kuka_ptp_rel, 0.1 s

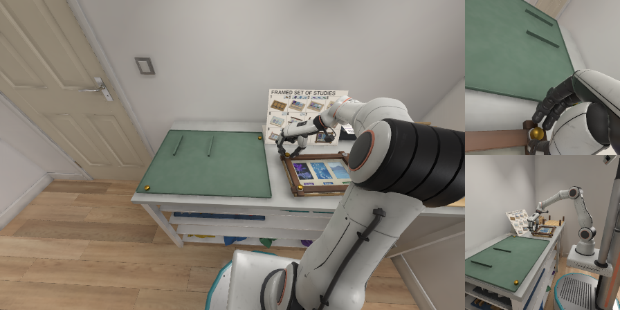R joints 17 18 95 16 81 -124, 606 -25 71, 0 -1 -100, 37 93 -1, 26, tips 21 43 176, 34 90 178, 9 90 178, -14 57 94, -30 56 85. Torso joints 340. Base. Camera 22 168 609, 70 10 -71, 15 -99 0

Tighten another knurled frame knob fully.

PTP_REL {A1 -0.94, A2 3.65, A3 -5.36, A4 -6.31, A5 8.92, A6 -10.31}
GRIP(26.6)
